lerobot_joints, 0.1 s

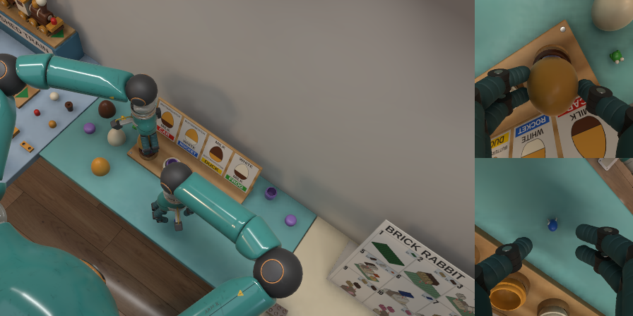R joints 142 57 -96 117 113 -75 -52, 412 -58 58, 0 0 -100, -72 69 0, 41, tips 0 -30 146, 12 29 146, -12 29 147. L joints 135 63 -89 97 -69 88 118, 519 132 95, 0 0 -100, 56 83 0, 43, tips 0 30 146, 12 -30 147, -12 -30 147. Torso joints 357. Base. Camera 102 -298 1216, 42 16 -89, 58 -80 13
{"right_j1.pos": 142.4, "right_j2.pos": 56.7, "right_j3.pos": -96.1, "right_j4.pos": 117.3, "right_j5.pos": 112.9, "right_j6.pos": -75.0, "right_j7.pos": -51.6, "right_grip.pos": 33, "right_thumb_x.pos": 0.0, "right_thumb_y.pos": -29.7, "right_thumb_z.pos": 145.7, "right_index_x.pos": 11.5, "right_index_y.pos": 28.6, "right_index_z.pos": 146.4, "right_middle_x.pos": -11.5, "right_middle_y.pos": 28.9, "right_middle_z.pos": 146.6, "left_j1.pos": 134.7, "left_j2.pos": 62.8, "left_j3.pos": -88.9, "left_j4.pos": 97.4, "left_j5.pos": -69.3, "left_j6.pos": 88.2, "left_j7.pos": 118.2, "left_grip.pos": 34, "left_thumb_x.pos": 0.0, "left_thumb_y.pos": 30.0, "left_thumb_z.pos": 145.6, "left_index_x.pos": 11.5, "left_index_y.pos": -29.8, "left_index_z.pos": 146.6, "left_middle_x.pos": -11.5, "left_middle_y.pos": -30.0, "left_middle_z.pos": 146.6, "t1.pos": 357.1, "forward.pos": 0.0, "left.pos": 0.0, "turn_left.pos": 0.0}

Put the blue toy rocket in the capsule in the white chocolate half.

{"right_j1.pos": 141.5, "right_j2.pos": 56.5, "right_j3.pos": -96.5, "right_j4.pos": 117.6, "right_j5.pos": 111.7, "right_j6.pos": -74.3, "right_j7.pos": -51.3, "right_grip.pos": 26, "right_thumb_x.pos": 0.0, "right_thumb_y.pos": -24.7, "right_thumb_z.pos": 145.7, "right_index_x.pos": 11.5, "right_index_y.pos": 23.6, "right_index_z.pos": 146.4, "right_middle_x.pos": -11.5, "right_middle_y.pos": 23.9, "right_middle_z.pos": 146.6, "left_j1.pos": 133.1, "left_j2.pos": 62.4, "left_j3.pos": -89.4, "left_j4.pos": 98.0, "left_j5.pos": -70.6, "left_j6.pos": 86.5, "left_j7.pos": 118.6, "left_grip.pos": 23, "left_thumb_x.pos": 0.0, "left_thumb_y.pos": 21.5, "left_thumb_z.pos": 143.6, "left_index_x.pos": 11.5, "left_index_y.pos": -23.3, "left_index_z.pos": 145.6, "left_middle_x.pos": -11.5, "left_middle_y.pos": -22.3, "left_middle_z.pos": 144.9, "t1.pos": 357.1, "forward.pos": -0.1, "left.pos": 0.0, "turn_left.pos": 0.0}
